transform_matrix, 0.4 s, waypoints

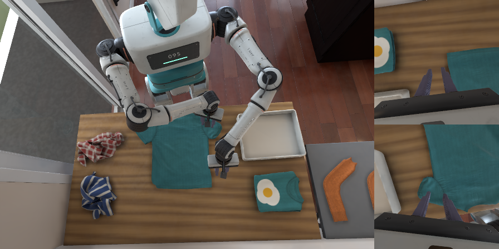R 341 86 873, 7 -4 -100, -54 -84 -1, 41. L 599 73 865, 27 -6 -96, -21 -98 0, 30. Base. Camera 645 -39 1899, -31 2 -95, 27 96 -7
right matrix: 0.837 -0.542 0.072 0.341 -0.541 -0.840 -0.036 0.086 0.081 -0.009 -0.997 0.873; gripper: 0.041
left matrix: 0.939 -0.206 0.274 0.599 -0.197 -0.979 -0.059 0.073 0.280 0.001 -0.960 0.865; gripper: 0.030
base: 0.000 0.000 0.000

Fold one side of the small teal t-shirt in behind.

right matrix: 0.958 -0.233 0.166 0.357 -0.229 -0.973 -0.043 0.135 0.172 0.003 -0.985 0.840; gripper: 0.034
left matrix: 0.861 -0.425 0.281 0.629 -0.403 -0.905 -0.135 -0.003 0.311 0.003 -0.950 0.836
